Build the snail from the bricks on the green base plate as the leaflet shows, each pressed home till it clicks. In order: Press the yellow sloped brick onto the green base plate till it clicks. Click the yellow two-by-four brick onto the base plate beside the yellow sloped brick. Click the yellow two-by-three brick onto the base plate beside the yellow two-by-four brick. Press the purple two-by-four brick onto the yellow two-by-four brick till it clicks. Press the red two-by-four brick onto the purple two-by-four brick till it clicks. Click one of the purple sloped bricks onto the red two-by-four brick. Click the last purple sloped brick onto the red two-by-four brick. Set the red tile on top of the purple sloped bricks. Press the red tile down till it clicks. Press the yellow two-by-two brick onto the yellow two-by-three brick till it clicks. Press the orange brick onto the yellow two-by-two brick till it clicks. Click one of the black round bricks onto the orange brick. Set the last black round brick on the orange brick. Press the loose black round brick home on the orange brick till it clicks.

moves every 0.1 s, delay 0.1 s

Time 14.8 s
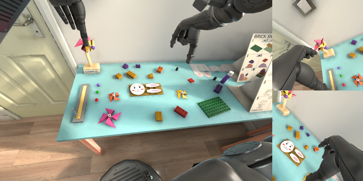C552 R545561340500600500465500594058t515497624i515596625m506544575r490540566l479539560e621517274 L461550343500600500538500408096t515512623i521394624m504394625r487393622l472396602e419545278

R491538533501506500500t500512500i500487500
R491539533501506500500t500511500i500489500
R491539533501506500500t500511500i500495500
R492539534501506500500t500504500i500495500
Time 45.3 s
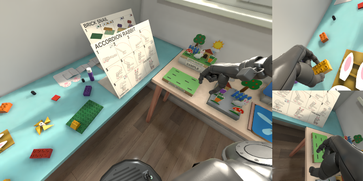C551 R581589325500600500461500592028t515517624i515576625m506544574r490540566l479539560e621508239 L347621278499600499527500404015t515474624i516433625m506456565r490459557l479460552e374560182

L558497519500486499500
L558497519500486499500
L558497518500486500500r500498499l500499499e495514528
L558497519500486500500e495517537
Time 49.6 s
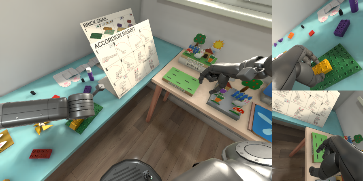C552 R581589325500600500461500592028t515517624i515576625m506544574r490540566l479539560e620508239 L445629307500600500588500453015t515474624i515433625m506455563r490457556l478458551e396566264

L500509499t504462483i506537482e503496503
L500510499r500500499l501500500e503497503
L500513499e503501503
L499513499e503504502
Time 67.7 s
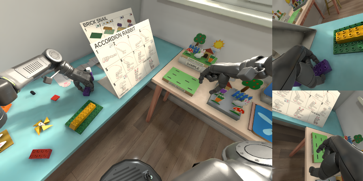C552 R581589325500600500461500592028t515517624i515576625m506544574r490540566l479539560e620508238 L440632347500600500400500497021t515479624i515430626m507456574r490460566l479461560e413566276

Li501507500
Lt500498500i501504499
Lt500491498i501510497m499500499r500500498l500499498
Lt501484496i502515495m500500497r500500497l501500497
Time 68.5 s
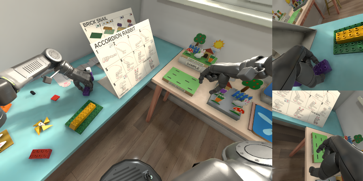C552 R581589325500600500461500592028t515517624i515576625m506544574r490540566l479539560e620508238 L440631347500600500400500497016t515476624i515435625m507456570r491460563l480461556e413566276

L502472478500508500500t501482496m500500497r500500497l500500498
L503474463500513500500e468476480
L504480455500516500500m500500497r500499497l500499498e468479477
L505486450500518500500e471484476
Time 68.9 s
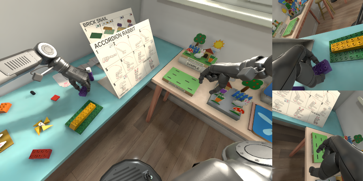C552 R581589325500600500461500592028t515517624i515576625m506544574r490540566l479539560e620508238 L441622338500600501400500509016t515476624i515435625m507456567r490460559l479461554e405559271

L505490449500518500500e474489477
L505492451499518499500t502482495m500499497r500499498l500499499e478492478
L505496453499517499500e482494482
L504500460499514500500e487496486
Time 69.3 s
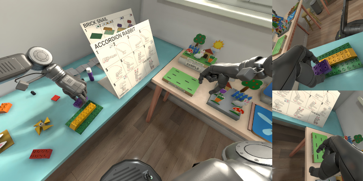C552 R581589325500600500461500592028t515517624i515576625m506544574r490540566l479539560e620507239 L444618318500600501406500533016t515476624i515435625m507456564r490459557l478459552e394554262

L503503468499512500500r499499499l500499499e491498489
L502509477499508500500
L501514487500505500500
L500513495
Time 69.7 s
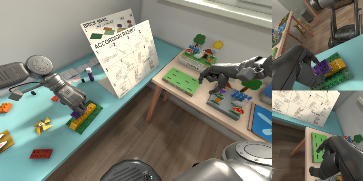C551 R581589325500600500461500592028t515517624i515576625m506544574r490540566l479539560e620508239 L445621307500600500411499546016t516476624i515435625m507455563r490458556l478458551e389553257

L499507498
L499502499
hold
hold
L500502500
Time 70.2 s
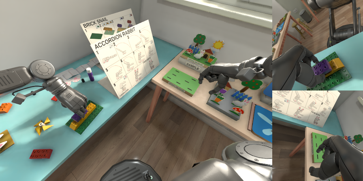C551 R581589325500600500461500592028t515517624i515576625m506544574r490540566l479539560e620508239 L445624306500600501412499547016t516476624i515435625m507455563r489458556l478458551e389555257

L500504500
L500505500
L499503499
L499502499
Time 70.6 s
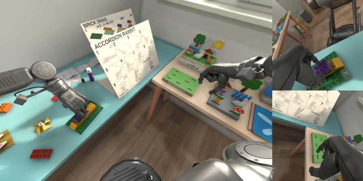C551 R581589325500600500461500592028t515517624i515576625m506544574r490540566l479539560e620508239 L445625306500600501412499547016t516476624i515435625m507455563r489458556l478458551e389556257

L499502499
hold
hold
L499504499t502478494i503521493
L499506499t504466487i506532486m500500501
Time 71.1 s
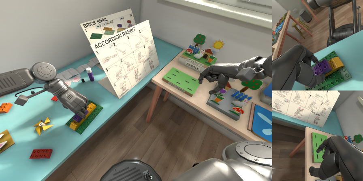C551 R581589325500600500461500592028t515517624i515576625m506544574r490540566l479539560e620508239 L445626306500600501412499547016t516476624i515435625m507455563r489458556l478458551e389556257

L499508500t504460483i507537481
L499511500t505460483r500499500
L499513500i508538481
L498514499m500500499
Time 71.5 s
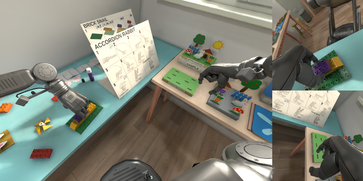C551 R581589325500600500461500592028t515517624i515576625m506544574r490540566l479539560e620508240 L445627307500600501412499547015t516475624i516435625m507455563r490457556l478458551e389557258

L498513499
hold
hold
L499512500
L499507499e501500502
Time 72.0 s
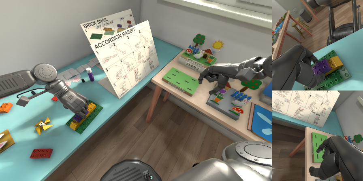C551 R581589325500600500461500592028t515517624i515576625m506544574r490540566l479539560e620508240 L445628307500600501412499547015t516475624i515435625m507455562r490457556l478458551e389558258

L500501499e500497501
L500501499e500498500
hold
hold
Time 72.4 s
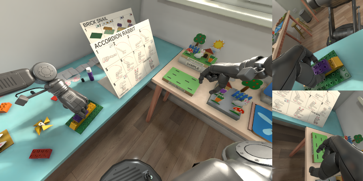C552 R581589325500600500461500592028t515517624i515576625m506544574r490540566l479539560e620508239 L445627306500600501412499547015t516475624i515435625m507455562r490457556l478458551e389556257

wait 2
L499501499t502479494i504521493
L499500499t499500500i500501500
Lt500501500i500499500
L499500499t500501500i499499500
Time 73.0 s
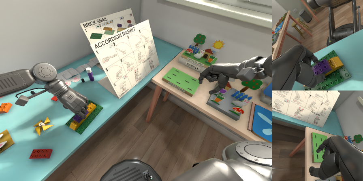C551 R581589325500600500461500592028t515517624i515576625m506544574r490540566l479539560e620508239 L445627306500600501412499547017t515477624i515434626m507455562r490457556l478458551e389556257

L499499500t500501500i500499500
L500497500t500502500i500498500
L500489500t500507500i500492500m500501504r500502503l501502502
L499479499500499500500i500490500m500501506r500503504l501503503
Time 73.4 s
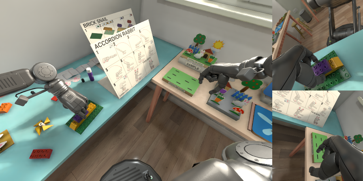C551 R581589325500600500461500592028t515517624i515576625m506544574r490540566l479539560e620508239 L445626306500600501412499547021t515479624i515432626m507455563r490457556l478458551e389556257

L494473496500493500500t500504500i500493500m499500507r500502507l501502505
L490474493500486500500m499500506e486484481
L487479492500482499500t500499500m500500506r500500504l500500502e483486475
L486484492500481499500l500500502e484489475
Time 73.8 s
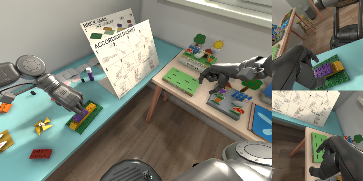C552 R581589325500600500461500592028t515517624i515576625m506544574r490540566l479539560e620508239 L443616305499600501407499536029t515484624i515423626m506456571r490460563l479461556e386552253

L485488492500480500500r500500502
L485490492500480500500m500500501r500500502
L485490492500480500500l501500502
L485491492500479500500
